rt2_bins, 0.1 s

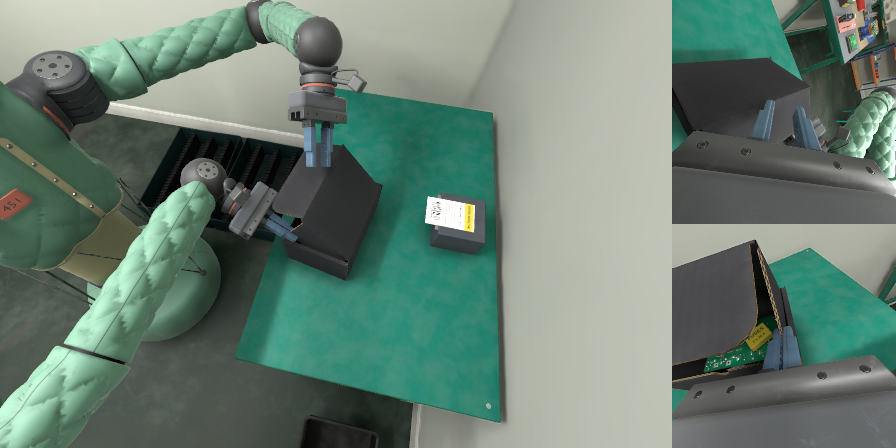R 728 176 118, 89 4 -45, 3 -100 -2, 1. L 736 292 243, 34 -69 -64, -45 -71 54, 28. Base. Camera 937 -53 733, -20 42 -88, 90 44 1

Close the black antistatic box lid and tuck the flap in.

0 128 128 128 128 128 128 255 142 128 124 123 134 119 143 128 128 128
